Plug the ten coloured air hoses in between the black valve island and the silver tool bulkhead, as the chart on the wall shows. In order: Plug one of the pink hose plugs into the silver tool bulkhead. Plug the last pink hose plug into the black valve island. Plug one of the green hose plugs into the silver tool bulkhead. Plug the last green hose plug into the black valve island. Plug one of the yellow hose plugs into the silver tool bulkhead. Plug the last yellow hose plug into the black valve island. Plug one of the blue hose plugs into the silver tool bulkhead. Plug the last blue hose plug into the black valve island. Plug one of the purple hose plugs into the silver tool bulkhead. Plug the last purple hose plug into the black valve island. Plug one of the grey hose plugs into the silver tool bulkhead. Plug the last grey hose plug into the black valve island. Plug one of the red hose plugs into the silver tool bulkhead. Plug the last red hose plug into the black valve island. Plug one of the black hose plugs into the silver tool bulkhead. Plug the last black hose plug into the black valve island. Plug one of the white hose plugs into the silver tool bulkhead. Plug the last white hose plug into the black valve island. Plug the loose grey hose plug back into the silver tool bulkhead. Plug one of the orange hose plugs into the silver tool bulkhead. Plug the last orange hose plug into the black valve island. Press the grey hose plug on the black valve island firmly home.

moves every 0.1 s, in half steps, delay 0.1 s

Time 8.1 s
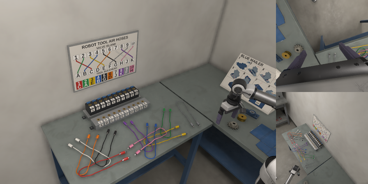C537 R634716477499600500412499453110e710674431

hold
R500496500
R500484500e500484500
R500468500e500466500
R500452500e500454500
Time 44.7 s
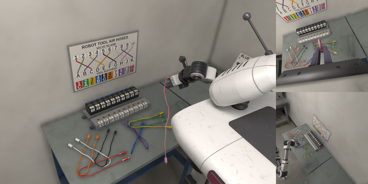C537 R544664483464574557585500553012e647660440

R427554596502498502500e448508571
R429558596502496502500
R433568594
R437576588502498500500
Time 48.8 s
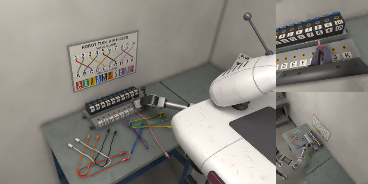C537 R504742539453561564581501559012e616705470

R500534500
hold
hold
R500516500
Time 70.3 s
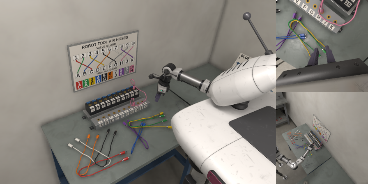C537 R540724526482598502507499600024e622674469

R541556454504450458500
R543556449508452461500
R538546456508462471500
R528532468505472480500
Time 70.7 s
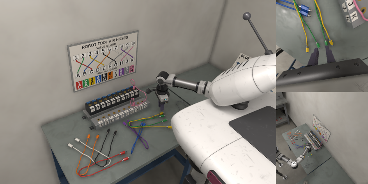C537 R549736517510599504470500595024e621670470

R513516483503486490500
R504506494502496496500
hold
hold
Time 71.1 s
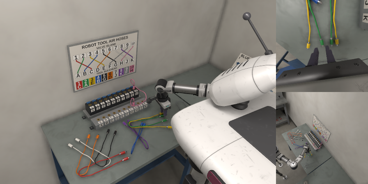C537 R552740512519598509458500591024e622669468

R502512502505500488500
R504526504512498471500
R506540504520498457500e434494538
R508546506523498451500
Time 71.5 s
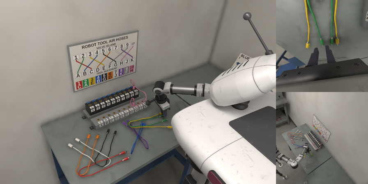C537 R553743513528595513457500590024e618668471

R508548504520498457500
R506544502516498469500
R502536500509500481500
R500528500505500490500
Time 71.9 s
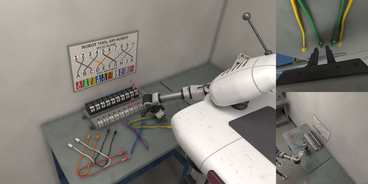C537 R555753514554580526456500590024e604669478

R500516500
hold
hold
R500500500498500502476
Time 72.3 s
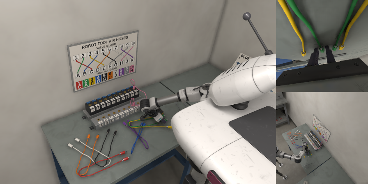C537 R555757514558576528456500590024e600672480

R502500500
R502500498500500500500
hold
hold
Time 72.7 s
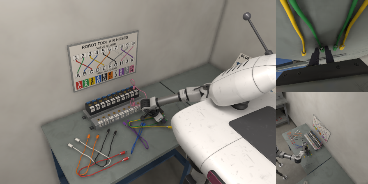C537 R555757513557577528456500590014e601672479

hold
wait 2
R500478500498504502500
R500452500496508506500
R498420496495518516500
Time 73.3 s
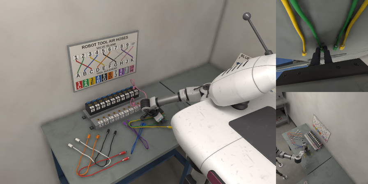C537 R555755513557577527457500590013e601671479

R493402490491530527500e535446474
R487392481490540535500e536436468
R478390469490546539500e540446466
R474390461494550540500
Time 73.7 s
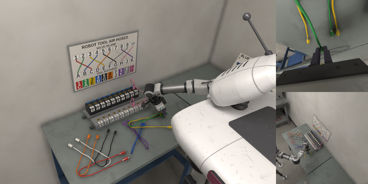C537 R554736511547587513475499597013e608660474

R472392458498552542500
R469394454500550542500e554484461
R467394454504550542500e554492461
R467394456508552542500
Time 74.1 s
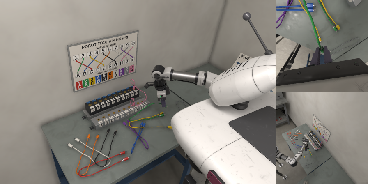C537 R548713503521598499511499599013e618653466

R469394456512552541500
R469392456516548539500
R472390460518546537500e539480452
R478384469520540533500e530484460
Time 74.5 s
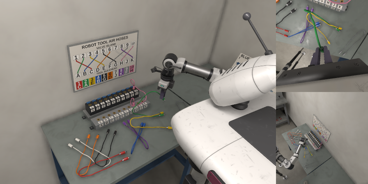C537 R541690493492600505546499589013e629649456

R483378479522536531500e519498479
R487374485524530529500e511492483
R491374488524528527500e507474474
R493372490525526523500e497474484
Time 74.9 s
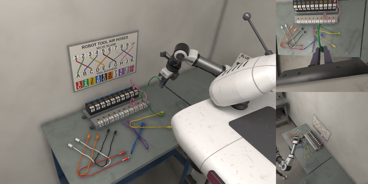C537 R538665488473593525568500574013e633646450

R493372490525526523500e488478497
R492376492525524521500e478480509
R492384492525522519500e471478516
R494406492521518513500e471482518
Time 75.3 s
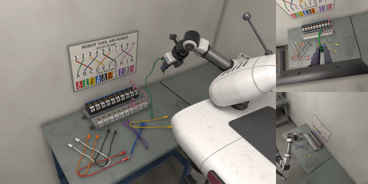C537 R537638486465582546580501559013e631641448

R496434496515514509500e478482507
R498466500508508506500
hold
hold
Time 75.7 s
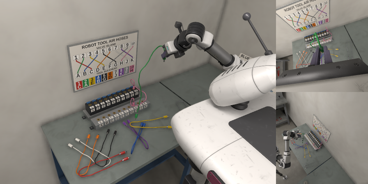C537 R536623485465573558586501551013e627637450

hold
hold
hold
hold
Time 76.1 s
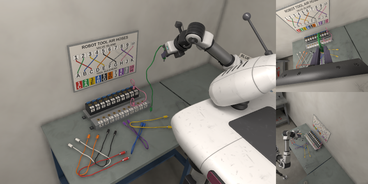C537 R536623485465573558586501551013e627637450

hold
hold
hold
hold
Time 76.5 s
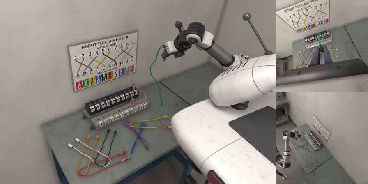C537 R536623485465573558586501551013e627637450

hold
hold
hold
hold
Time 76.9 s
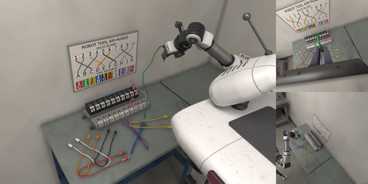C537 R536623485465573558586501551013e627637450

hold
hold
hold
hold
